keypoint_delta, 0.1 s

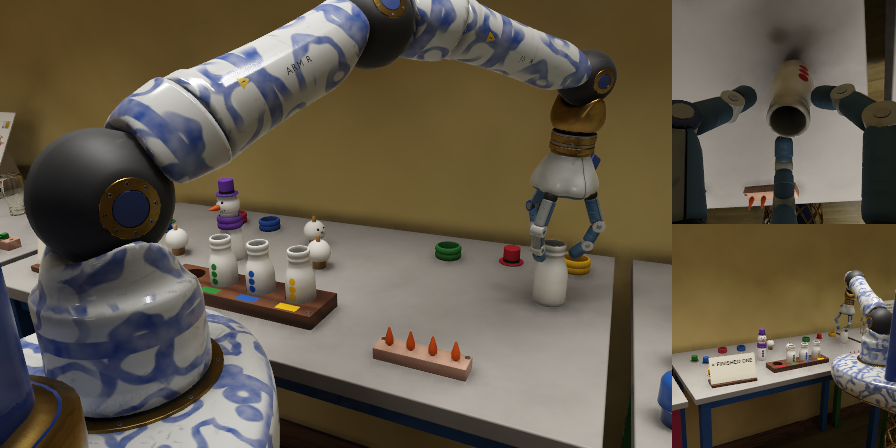R 319 298 756, -6 99 9, 24 10 -97, 52, tips 0 -34 147, 29 17 147, -29 17 147. Base. Camera 392, -1 31 95, 100 4 0

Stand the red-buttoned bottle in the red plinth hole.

R501500500500500496498500505t500503500i498498500m502499500 B500500500
